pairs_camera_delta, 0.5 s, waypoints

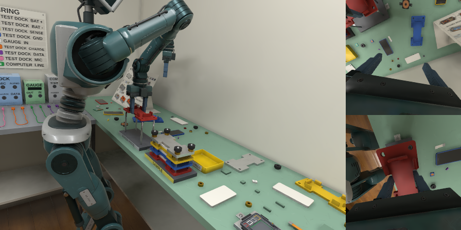R -164 -21 1048, -11 95 29, 80 -9 60, 52. L -41 -228 1216, -10 95 29, -2 -30 95, 110. Base. Camera 1269, 11 -95 -29

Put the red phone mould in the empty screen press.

R: position x=+0 y=+10 z=+3 rotation rx=+0.5 ry=+0.1 rz=-0.1 grip=-10 | L: position x=+0 y=+0 z=+0
